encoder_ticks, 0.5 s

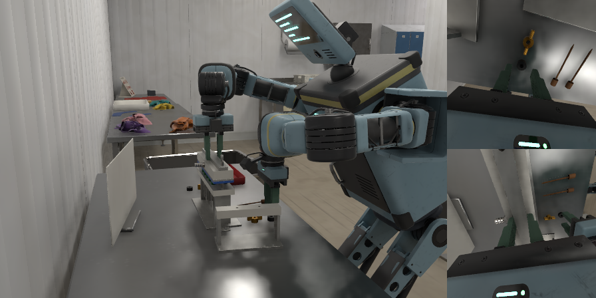R joints 136 12 -97 83 -73 88 -21, 523 -13 178, 0 1 -100, -100 -1 0, 24. L joints 122 31 -100 125 -92 82 -85, 378 90 47, 0 0 -100, 1 -100 0, 38. Torso joints 378. Base. Camera 756 1099 449, -22 -95 -22, -97 23 -1
3598,2186,943,2987,1222,3054,1804,24,3437,2396,914,3468,997,2977,1078,38,378,0,0,2048

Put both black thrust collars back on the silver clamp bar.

3601,2182,941,2986,1220,3059,1803,38,3437,2396,914,3468,997,2977,1078,38,378,0,0,2048
